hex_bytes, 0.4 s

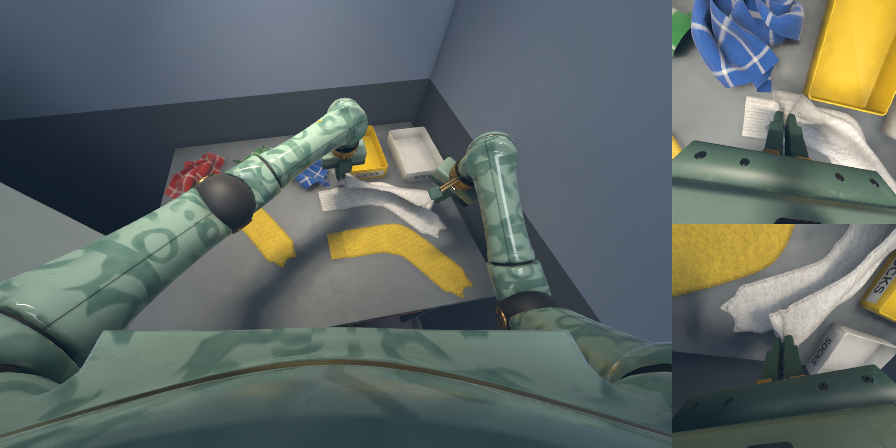R 279 499 373, -3 96 27, -69 -22 69, 4. L 13 499 457, -4 98 21, 98 0 18, 5. Base. Head 0 60. Camera 1383, 0 87 50, 100 0 0

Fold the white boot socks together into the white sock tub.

8F57659379118C37FDF096F67A593F80C7487EEF09800800800800800
